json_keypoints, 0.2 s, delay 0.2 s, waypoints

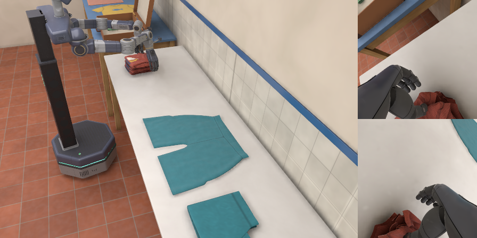R 615 -153 67, 0 31 -95, 7 -95 -31, 79, tips 15 0 124, 21 94 126, 4 94 125, -12 94 121, -27 92 108. L 616 71 80, 0 -42 -91, -8 -91 42, 39, tips 15 -20 124, 21 -74 125, 4 -74 125, -12 -75 122, -27 -77 109. Base. Camera -266 -2126 1226, 39 69 -62, 88 -48 1
{"right": {"points": [615.1, -190.2, 180.9, 611.5, -106.0, 82.2, 618.3, -199.5, 51.5], "thumb": [15.1, 0.1, 124.1], "index": [21.0, 93.6, 125.8], "middle": [3.6, 93.8, 125.2], "ring": [-12.1, 94.2, 121.4], "little": [-26.8, 92.4, 108.0]}, "left": {"points": [616.5, 121.6, 188.7, 614.1, 44.7, 92.0, 618.9, 98.1, 67.4], "thumb": [15.1, -19.9, 124.2], "index": [21.2, -73.7, 125.5], "middle": [4.2, -74.2, 125.0], "ring": [-12.2, -74.5, 121.7], "little": [-27.4, -76.6, 109.4]}, "base": [0.0, 0.0, 0.000]}

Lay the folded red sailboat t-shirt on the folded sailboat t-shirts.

{"right": {"points": [615.6, -191.0, 189.0, 612.0, -109.0, 90.0, 618.5, -196.7, 60.5], "thumb": [15.1, 5.3, 125.1], "index": [21.0, 92.6, 125.8], "middle": [3.7, 93.1, 125.2], "ring": [-12.1, 93.2, 121.4], "little": [-28.0, 94.1, 107.0]}, "left": {"points": [617.3, 133.7, 204.6, 614.7, 55.1, 108.6, 619.9, 112.9, 82.3], "thumb": [15.1, -18.2, 124.1], "index": [21.2, -76.3, 125.5], "middle": [4.2, -75.5, 125.0], "ring": [-12.2, -76.0, 121.7], "little": [-27.4, -78.0, 109.3]}, "base": [0.1, -0.3, 0.000]}
